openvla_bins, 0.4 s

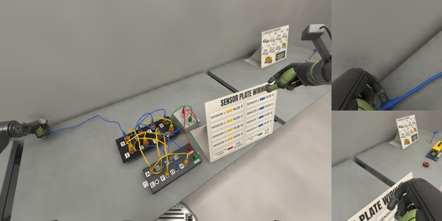R 357 -86 450, -36 37 85, 64 -57 52, 13, tips 18 27 106, 18 67 108, 6 43 75, -10 40 66, -21 39 59. L -642 131 695, -1 67 74, 44 67 -60, 2, tips 17 -34 106, 19 -57 108, 6 -45 63, -10 -43 56, -22 -41 51. Base. Head 0 48. Camera 618, 0 -67 -75

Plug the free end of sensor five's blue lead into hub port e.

128 128 127 128 128 128 35 128 128 128 128 128 128 128 128 128 128 128 128 128 128 128 152 151 103 129 91 87 0 128 128 128 128 128 128 128 128 127 128 128 128 128 128 128 128 128 128 128 128
